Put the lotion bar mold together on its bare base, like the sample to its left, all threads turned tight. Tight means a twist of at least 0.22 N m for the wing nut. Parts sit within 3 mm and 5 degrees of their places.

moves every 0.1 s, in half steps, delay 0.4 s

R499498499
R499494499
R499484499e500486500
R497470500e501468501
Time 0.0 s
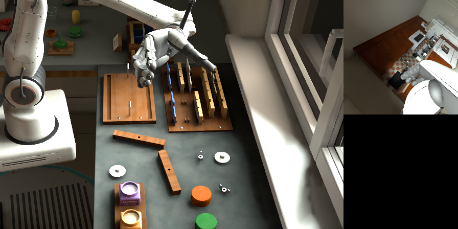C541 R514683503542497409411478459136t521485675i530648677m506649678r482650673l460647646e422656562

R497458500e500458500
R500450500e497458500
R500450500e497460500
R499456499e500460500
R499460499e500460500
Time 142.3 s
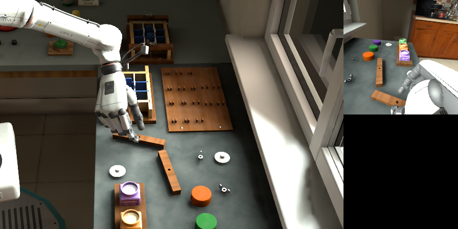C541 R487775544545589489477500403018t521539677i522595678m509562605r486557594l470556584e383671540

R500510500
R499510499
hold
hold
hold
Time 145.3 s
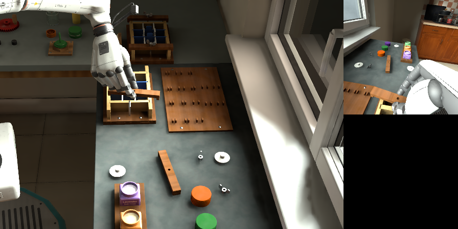C541 R480758585546589497494499400006t521547677i522586678m509564589r485560580l469559572e380672548

R483502597503488500500
R485502580503492500500
R489502558503494500500
R494502536
R496502516
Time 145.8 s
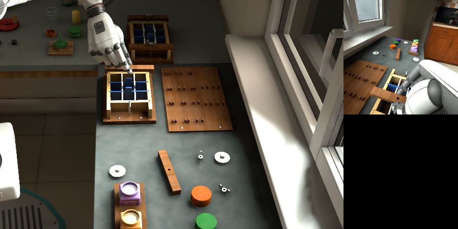C541 R475758612545589502506499400006t521547677i522586678m509564589r485560580l469559572e384677561

hold
hold
hold
hold
hold
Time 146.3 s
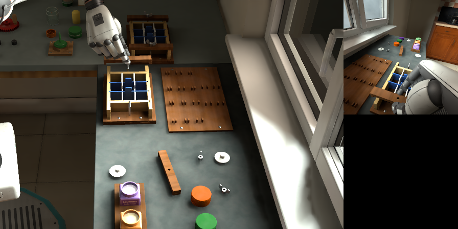C541 R474759622545589504508500400006t521547677i522586678m509564589r485560580l469559572e385679567

R500496497
hold
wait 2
R499500499
R500504500
R500508500500502500500
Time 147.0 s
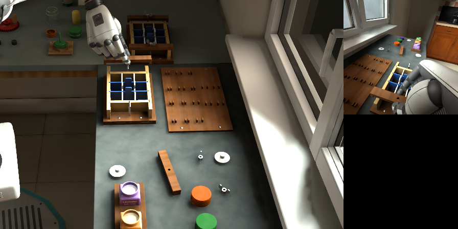C541 R474759621545589504508500400006t521547677i522586678m509564589r485560580l469559572e385679566

R500508497
R500508497
R499508499
R499508499
R499508499
R500508497
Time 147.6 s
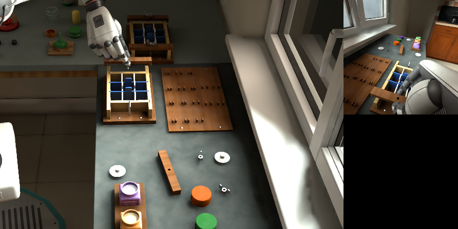C541 R474761622545589503507500400006t521547677i522586678m509564589r485560580l469559572e385680567

R500508497
R497508497
R497508497
R499508499
R500506497
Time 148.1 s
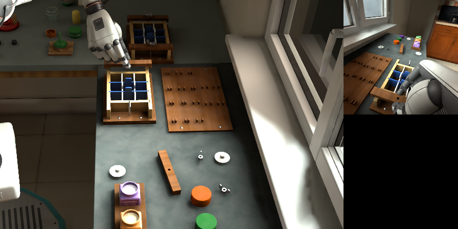C541 R474764622545589503508500400006t521547677i522586678m509564589r485560580l469559572e386680568

R500504497
R499502499
R499502499
hold
hold
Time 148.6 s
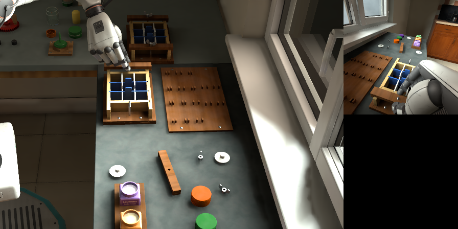C541 R474766622545589503508500400006t521547677i522586678m509564589r485560580l469559572e386681568

R499498499
hold
hold
hold
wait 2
Rt502513496i502488496
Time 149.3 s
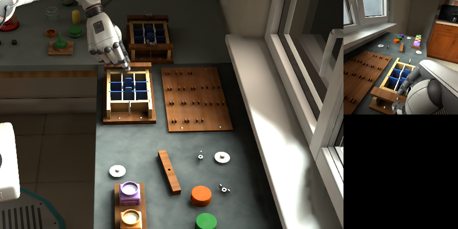C541 R474766622545589503508500400006t521547677i522586678m509564589r485560580l469559572e386681568

Rt500501500i500499500
Rt500499500i500501500
Rt500498500i500501500
R500500497i500502500
Rt500498500i499503500
Rt500493500i499508500m500498504r500499502l501498504
Ri499509500m500496506r500497509
Rt500496500i499508500m500499510l501498508
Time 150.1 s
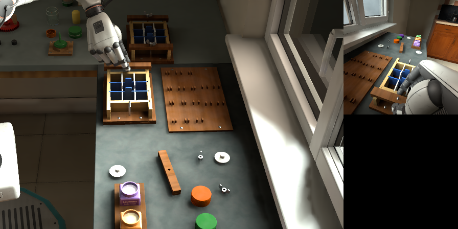C541 R474766622545589503508500400010t521544677i522588678m509564589r485560580l469559572e386681568

Rm500500506r500499505l501499507
R500488497m500500504r500500503
R498472496i499504501m499500503r500500503
R505462477500496500500i500499501m499500503l500500502
R517466444500486500500i500497500m499500503r500500503l500500502
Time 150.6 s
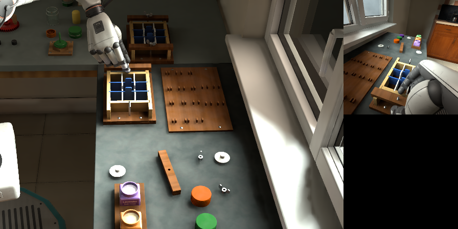C541 R474766622545589503508500400019t521538677i521595678m510561599r486557589l469556581e386681568

R530476410500474500500m500500503r500500503
R536486386500464500500m500500503l501499501
R540492373500456500500i500498500m500501503l501499501
R540496370500450500500
R536496377499450499500
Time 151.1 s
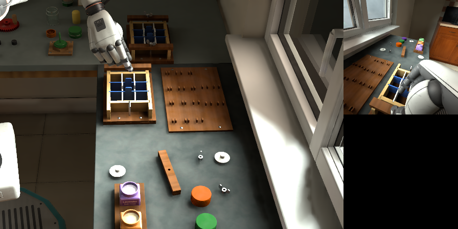C541 R478759611544589508518500402019t521538677i521596678m509560602r486557593l469556584e382674557

R534498386499450499500m500501501
R531498397499452499500
R527496416500462497500
R520496439500474497500
R516498451499478499500
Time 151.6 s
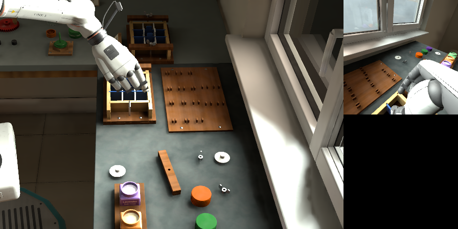C541 R488759580535589528560501420019t521538677i521595678m509561605r486557594l470555585e363667530

R516498454499478499500
R516498454499478499500
R516496454499480499500
R516496457499482499500
R513498460499482499500
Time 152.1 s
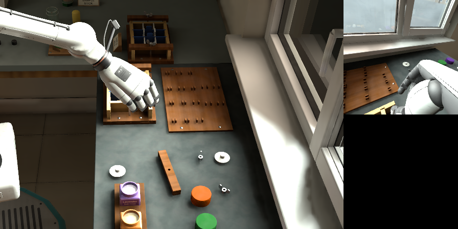C541 R494759563526589537581501441019t521538677i522595678m509562605r486557594l470555585e355668526

R512500461499484499500
R513498463500484497500
R513498463500484500500
R512498464500484500500
R512500467500482500500
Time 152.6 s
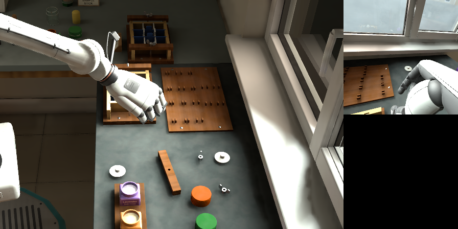C541 R497758553519589541590500457019t521538677i522595678m509562605r486557594l470555585e357668528

R516500460500480500500
R518500449500476500500
R520500441499474499500
R522500441500472497500
R525502433501470499500
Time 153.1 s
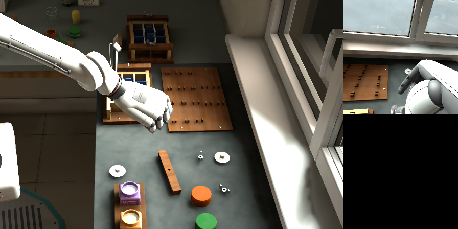C541 R501758543512589544596501473019t521538677i522595678m509562605r486557594l470555585e364667528

R532508414500464500500
R535518401500458500500
R534542409500462500500
R524562434500470500500
R512562464500480500500
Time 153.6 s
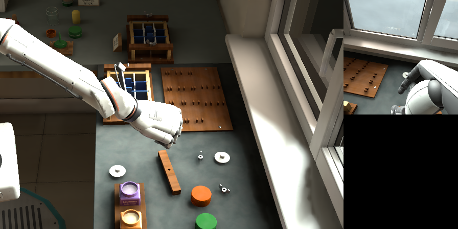C541 R507759525500589546600500501019t521538677i522595678m509562605r486557594l470555585e382670522

R505548486500488500500
R500524497
hold
R497496503499500499500
Ri500499500m499500500
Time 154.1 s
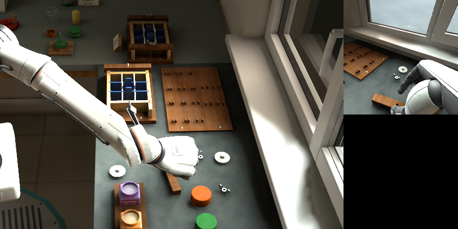C541 R513773509487589544596500528019t521538677i522595678m509562605r486557594l470555585e403680509

R499498501
hold
hold
hold
Ri501500500
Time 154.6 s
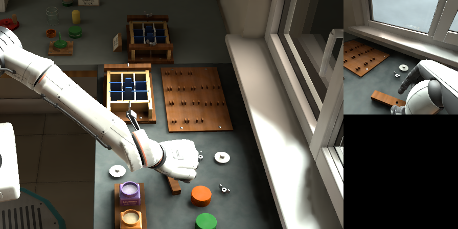C541 R513773510488589544596500528018t521538677i522594678m508562605r486557594l470555585e403680509

R497498503
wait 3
R497502500
R497506500
R497510500
R499510501500502500500
R499508501
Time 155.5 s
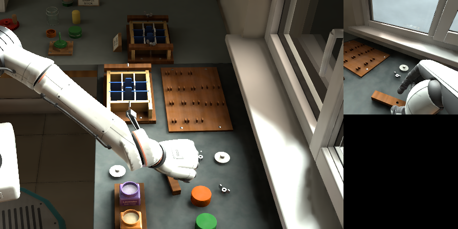C541 R513773510488589544596500528018t521538677i523594678m508562605r486557594l470555585e403680509

R499508501
R497510500
R497510500
R499508499
R500504500
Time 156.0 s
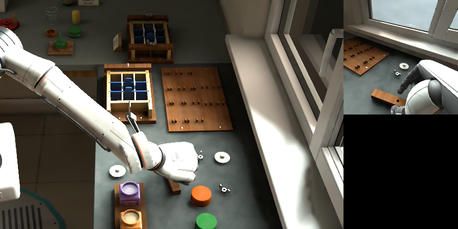C541 R513776510488589544596500527018t521538677i523594678m508562605r486557594l470555585e404681509

R499500501
hold
hold
Rt500503500i499497500
Rt500506500i500495500
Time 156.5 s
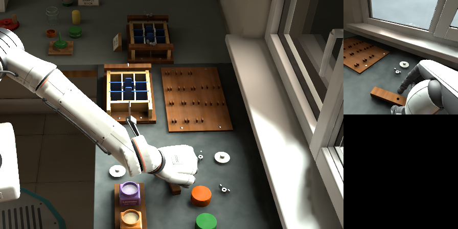C541 R513778510488589544596500527018t521538677i523594678m508562605r486557594l470555585e405681508

Ri500494500
Rt500505500i500493500
Rt500505500i500494500
Rt500505500i500493500
Rt501508497i501491497m500500499r500500499l500500499
Rt502517494i503483493m500500496r500500496l501500496
Rt502526491i504475490m500500495
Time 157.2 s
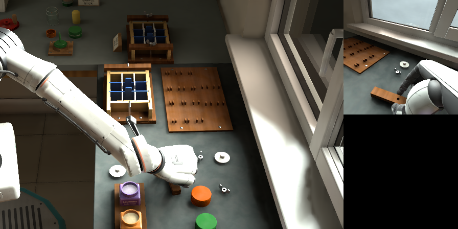C541 R513778510488589544596500527009t521544677i523587679m508562605r486557594l470555585e404681508

R499486501m501500495r500500496l501501496
R497468503t503525492m501500496r500500496l501501496
R493444507500508500500m501500496r500501496
R488430516500518500500m500500496r500501496l501501497
R475430532499532499500m500500496r500501496l500501497
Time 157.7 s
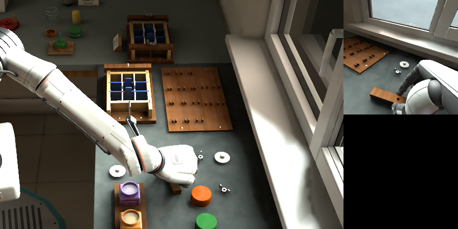C541 R513778510488589544596500527006t521546676i524585678m508562601r486557590l470555581e404681508

R466438548499544499500m500500496r500501496l500501497
R462454555500548500500m500500496r500501496l500501497
R463474553500546500500m500500496l500501497
R466488553500544500500m500501497r499502498
R472494545499538501500
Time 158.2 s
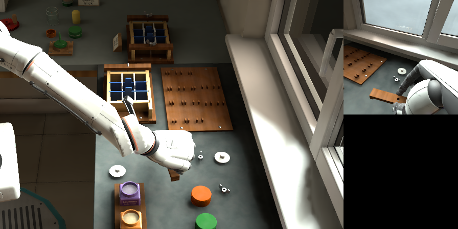C541 R509762517498589545600500504006t520546676i524585678m509562594r486558584l470558575e387672518

R478496535499528501500t505524492i502476491m500502498r499502499l500501499
R485498524500522500500
R486498523500520500500
R485498524500520500500
R484500526500520500500
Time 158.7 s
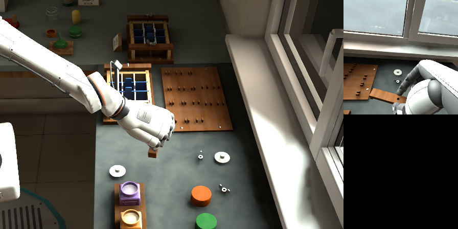C541 R501758529515589543594500466007t520546676i523585678m509563590r486560580l469559572e364667528

R485500524501520501500
R486498523501520501500
R486498523500520500500
R486498523500520500500
R488500522500520500500
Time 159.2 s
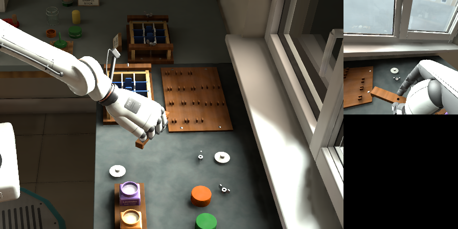C541 R498759535523589539587500450007t522546676i522585678m509564589r485560580l469560572e355668529

R486500520501520501500
R484500526501524501500
R480500536499530501500
R477500542499536501500
R474500547500540500500
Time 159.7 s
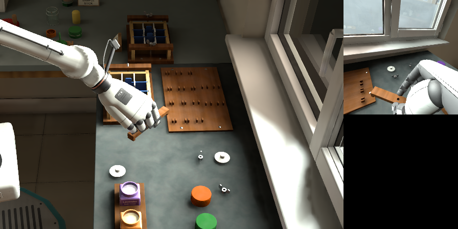C541 R494758541531589534574500433007t522546676i522585678m509564589r485560580l469560572e351668527

R468502560501546501500
R462502572501552501500t502525492r500501499
R460502578501552501500
R460504575502546504500
R466506562502534504500
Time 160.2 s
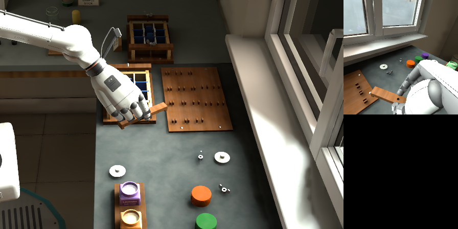C541 R489758550540589523550499414007t522546676i522585678m509564589r485560580l469560572e355668525

R477506544502520504500
R486504523503510503500
R493502507
hold
hold
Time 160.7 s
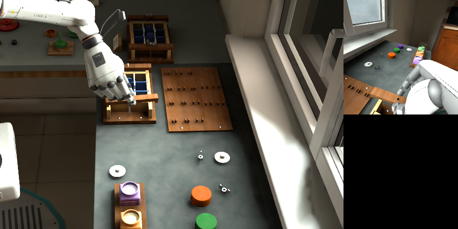C541 R480758568546588504511499401007t521546676i522585678m509564589r486561580l469560572e369668535

hold
hold
hold
R500500497
R501500496
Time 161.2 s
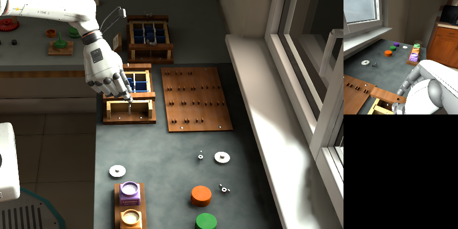C541 R478759570546589504509500400007t521546676i522585678m509564589r486561580l469560572e370668536

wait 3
R499500499
R500504497501500501500
R501506496503500503500
R501508496
R499508499
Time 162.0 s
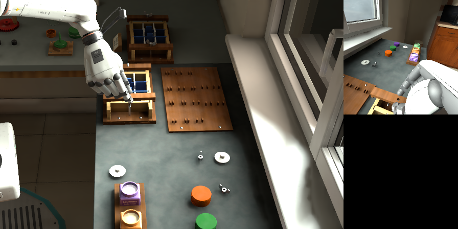C541 R479759570545589504509500400007t521546676i522585678m509564589r486561580l469560572e370668535

R499508499
R500508500
R500510500
R499512499
R499510499
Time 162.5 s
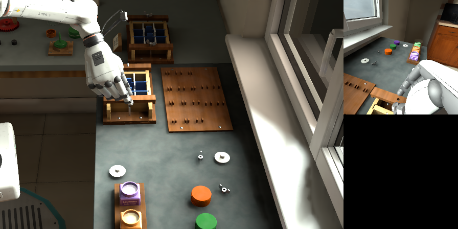C541 R479761569544589505509501400007t521546676i522585678m509564589r486561580l469560572e370668536

R499508499
R500508497
R500506497
R499506499
R499504499
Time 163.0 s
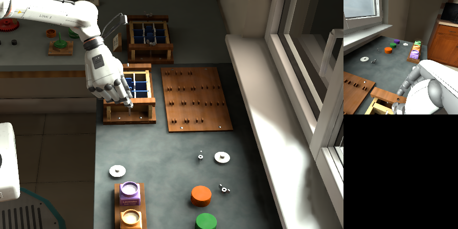C541 R479764569544589505509501400007t521546676i522585678m509564589r486561580l469560572e371668537

R500504500
hold
R499498499
hold
hold
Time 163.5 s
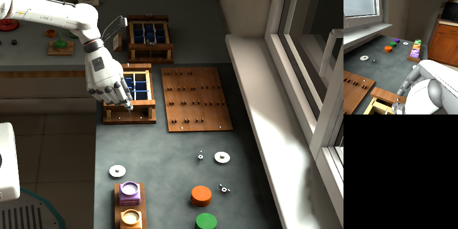C541 R479766569544589505509502400007t521546676i522585678m509564589r486561580l469560572e372668537

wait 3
Rt502521493i504479493
Rt500509498i501491498
Rt500499500i500501500
hold
Rt501498500i500501500
Rt500498500i499501500
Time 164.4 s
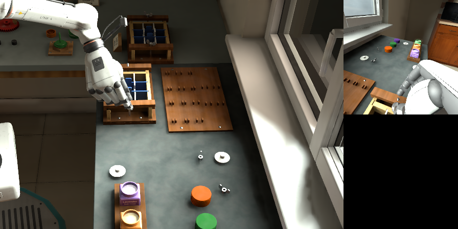C541 R479766569544589505509501400008t521546676i522586679m509564589r486561580l469560572e371668537

Rt500496500i499504500m500500501r500500501l500500501
Rt500493500i499507499m500500503r500499502l500499502
Rt501495500m500498510r500497509l501497508
Ri500503500m500495509r500498506l501498505
Rt500501500m499498509r500496506l501498507
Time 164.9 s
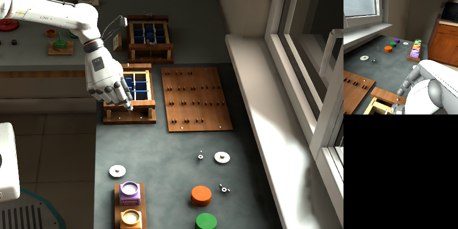C541 R479766569544589505509502400013t521543677i522589679m509564589r486561580l469560572e371668537

R501492499m499501506r500498505l501499506
R500480497m499502505
R499466499m500500503r500500503
R499458499m500500503r500501502
R501462499r500501502
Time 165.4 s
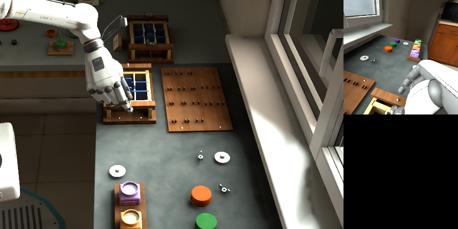C541 R479765569544589505509501400018t521538677i521595678m509561601r486556589l469556581e371668537

R500472497l500500501
R499482499
hold
hold
hold
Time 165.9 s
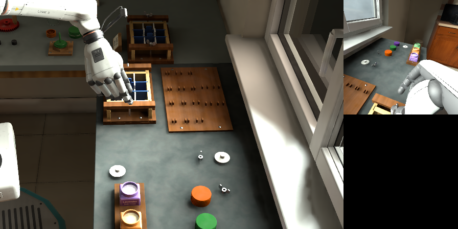C541 R479756569544590505509502400018t521539677i522595678m509562605r486557593l470556585e369668535

Rt500496501i499505501
Rt500482503i499520503
Rt500463502i499540501
Rt501457499i500543497
Rt501468497i501528496
Rt500479496i501516496
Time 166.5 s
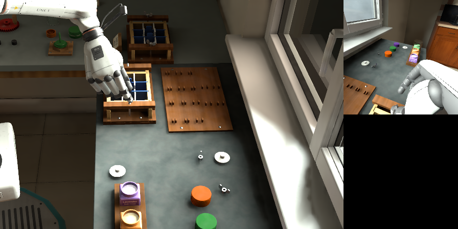C541 R479756569544589505509502400027t521534678i521601680m509562605r486557594l469556585e369668534

hold
hold
hold
hold
hold
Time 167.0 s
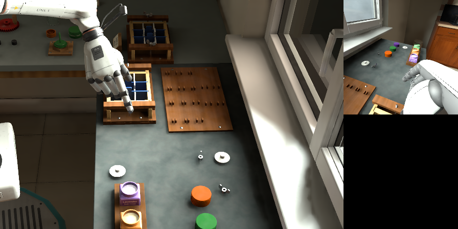C541 R479756569544589505509502400098t521486676i521647676m509562605r486557594l469556585e369668534

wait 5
R504492496t500508502i500490502
R508486491500498500500t500513502i500485502
R518484484500496503500t500515501i500483501
R528486477500492503500t500511500i500488500
R537490469499490504500t500509499i500489500
R541492465499488504500t500511500i500487500
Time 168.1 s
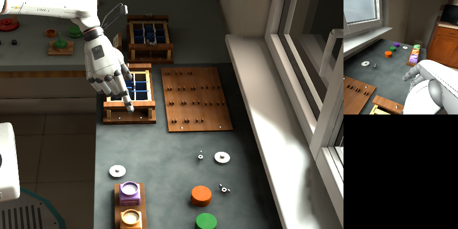C541 R480754569544590506509501400088t521491677i521639678m509562605r486557594l469556585e368668534

R546496463497486506500t500511500i500488500
R544498462497484506500t500512500i500488495
R546498463497482506500t500510500i500488486
R544496465497482506500t500509496i502488479
R546496463497480506500t500509491i502490484
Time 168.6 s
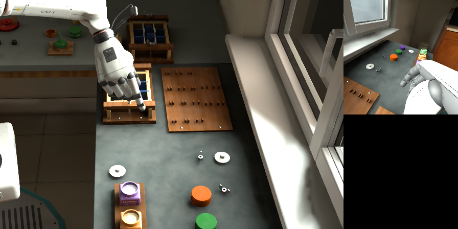C541 R490752561539592509520501402059t521510677i521617678m509562605r486557594l469556585e370668533

R544498465497480506500t501510482i502490492
R543498463496480507500i501490499
R544496465496478507500t501505488i501495500
R544498465495478506500t501508494i500496500
R546498466493478507500t501511497
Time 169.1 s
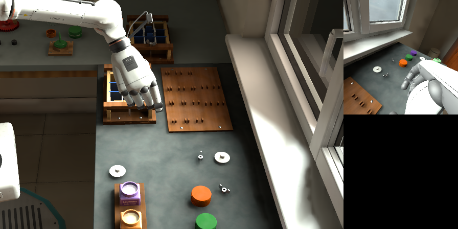C541 R502752552530595514537502407032t522527668i524598656m509562605r486557594l469556585e373668533

R546496466493478507500
R546496466495478506500t501507499
R546498466493478504500t500498499i501495499m500500499r500500499l501500499
R546500466493478504500t500498500i500499500m500500501r500500501l501500500
R544504468492478506500t500498500i500499500r500500501
